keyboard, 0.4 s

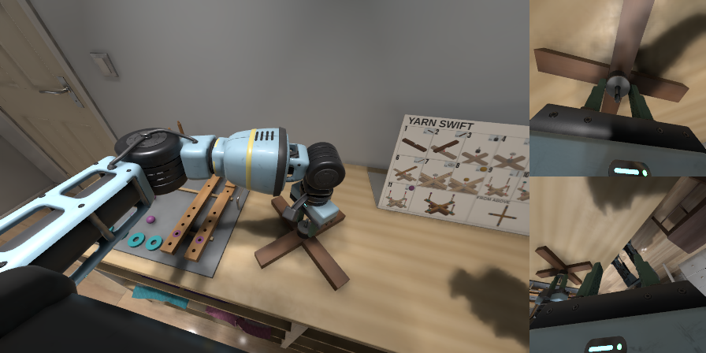R 447 259 88, -29 94 -16, 50 1 -86, 56. L 112 426 264, 0 100 0, -51 0 86, 41. Base. Head 14 43. Camera 489, 0 68 73, 100 0 0

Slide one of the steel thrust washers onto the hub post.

L> f1 z12
